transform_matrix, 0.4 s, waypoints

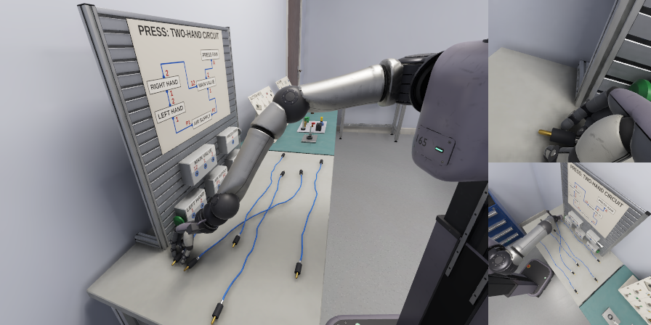R 661 -29 13, 31 42 -85, 80 -60 0, 13, tips 13 21 105, 13 57 105, 5 37 63, -8 34 56. Base. Camera 437 380 479, 6 -90 -44, -100 -3 -8
matrix: 0.516 0.797 0.315 0.661 0.678 -0.604 0.419 -0.029 0.524 -0.002 -0.852 0.013; gripper: 0.013; thumb: 0.013 0.021 0.105; index: 0.013 0.057 0.105; middle: 0.005 0.037 0.063; ring: -0.008 0.034 0.056
base: 0.000 0.000 0.000

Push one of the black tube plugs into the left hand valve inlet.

matrix: 0.516 0.796 0.316 0.661 0.678 -0.605 0.418 -0.029 0.524 -0.002 -0.852 0.010; thumb: 0.013 0.022 0.105; middle: 0.005 0.036 0.062
